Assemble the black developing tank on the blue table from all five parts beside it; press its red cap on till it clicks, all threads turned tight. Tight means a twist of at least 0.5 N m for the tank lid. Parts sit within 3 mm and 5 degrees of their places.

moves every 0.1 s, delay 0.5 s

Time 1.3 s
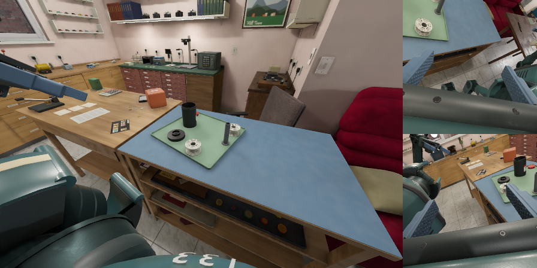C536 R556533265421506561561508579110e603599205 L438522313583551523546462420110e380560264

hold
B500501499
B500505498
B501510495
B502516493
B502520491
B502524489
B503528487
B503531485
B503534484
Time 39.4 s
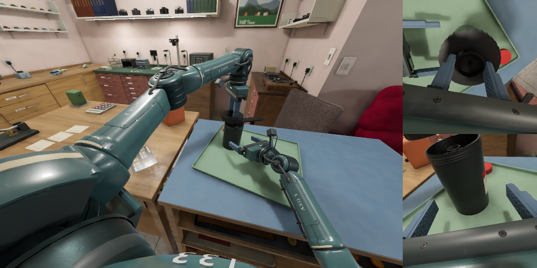C536 R542597371463526589592500539110e571597249 L534572385500600500480500598045e478529337

R492505519
R494503514
R497502507
hold
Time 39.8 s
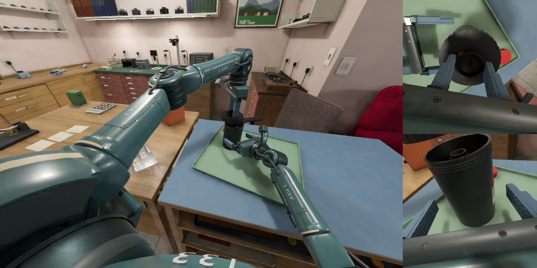C536 R537598379463525589592499539110e567593255 L534572385500600500480500598045e478529337

hold
R501500500500500500469
hold
hold
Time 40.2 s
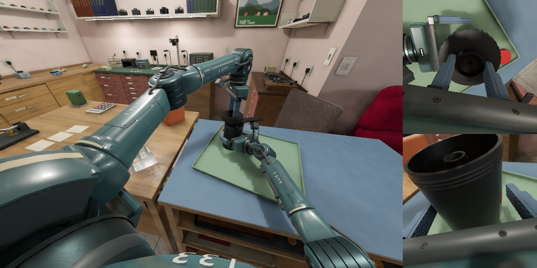C536 R533600387463526589592498539110e561584263 L534572385500600500480500598045e478529337

hold
hold
hold
hold
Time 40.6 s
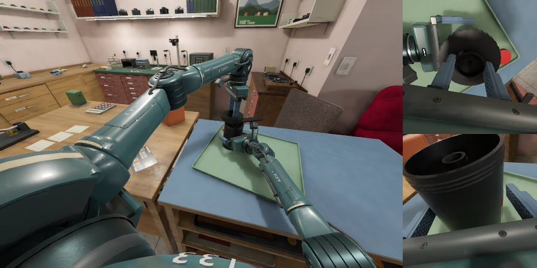C536 R533601388463526589592498539106e561583264 L534572385500600500480500598045e478529337

hold
hold
R501498498
R503497494e510506494
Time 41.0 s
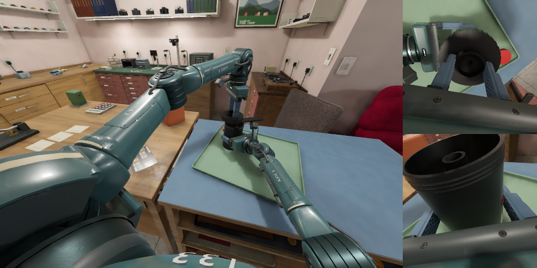C536 R533601388463526589592498539087e561583264 L534572385500600500480500598045e478529337

R505497490e517509490
R505498486
R505499485500500500500
R506499486
R505501489
R503502493
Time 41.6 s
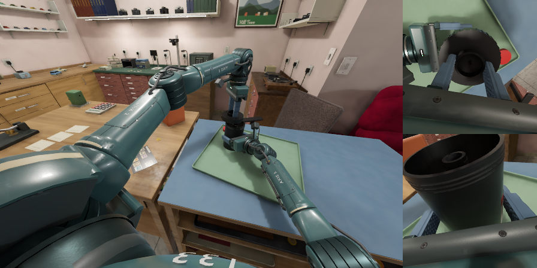C536 R535600385463526589592498539087e565585262 L534572385500600500480500598045e478529337

hold
hold
hold
L505501493
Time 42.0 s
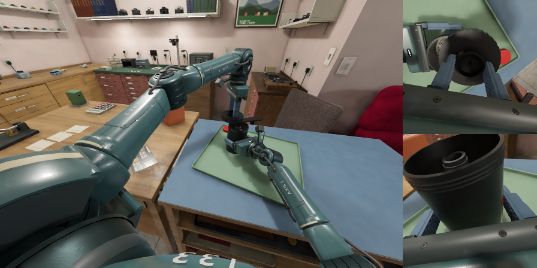C536 R537600379463526589592498539087e569591256 L534572385500600500480500598045e478529337

L511502485
L515502480
L516503479
L512507483
L506510490
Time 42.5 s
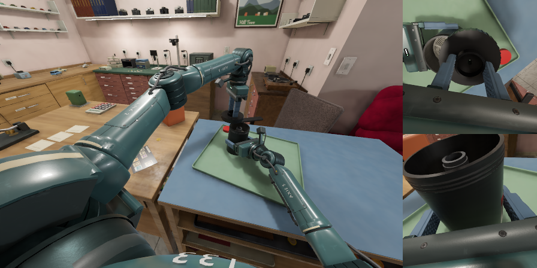C536 R537600379463526589592499539087e569591256 L535572385500600500480500598045e477529337

L502510497
L501509500
L500508500
L500507500
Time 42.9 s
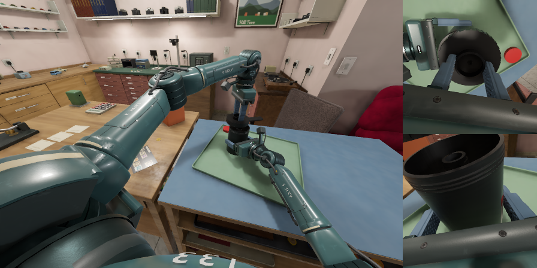C536 R537600379463526589592499539087e569591256 L540573377500600500480500598045e478529337

L500504500
L500502500
hold
hold
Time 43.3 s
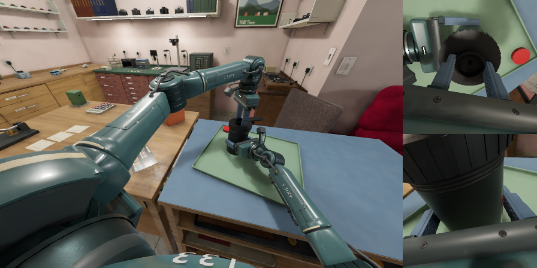C536 R537600379463526589592499539087e569591256 L542577375500600499480501598045e477532337

L500501500500514500500
L500501500500530500500
L500501500500545500500
L500501500500554500500
L500501500500558500500
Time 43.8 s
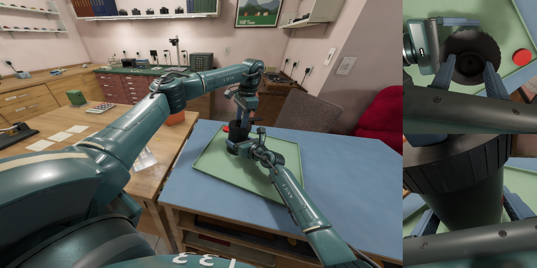C536 R537600379463526589592498539087e570591256 L542579375500600500480500598045e477532338

L500501500500559500500
L500501500500559501500
L500501500500559501500
L500501500499559501500
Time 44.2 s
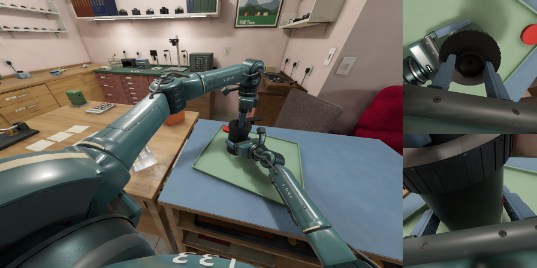C536 R537600379463526589592498539087e570591256 L542579375500600500531500595045e477532338

L500501500499559501500
L500501500500560501500
L500501500500560501500
L500501500500559501500
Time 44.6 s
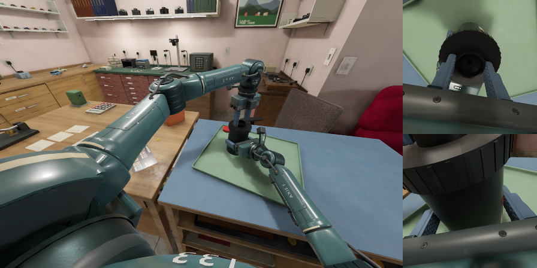C536 R537600379463526589592499539087e569591256 L542579375500600500596500526045e477533338

L500501500500558501500
L500501500500559501500
L500501500500559501500
L500501500500559501500
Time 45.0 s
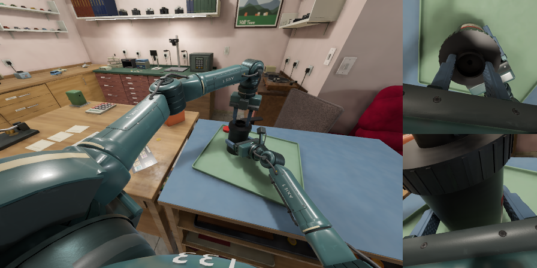C536 R537600379463526589592499539087e569591256 L542579375501600500587499450045e477533338

L500501500500559501500
L500501500501560501500
L500501500501559501500
L500501500500559501500
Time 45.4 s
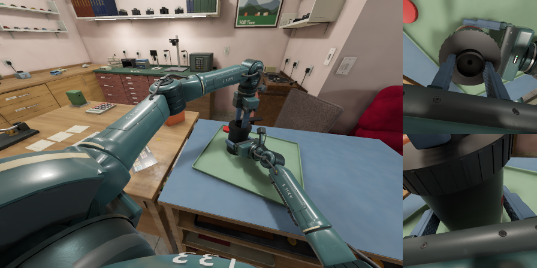C536 R537600379463525589592499539087e569591256 L542579375501600500517499402045e477534338

L500501500500559501500
L500501500500559500500
L500500500500559500500
L500500500500560500500
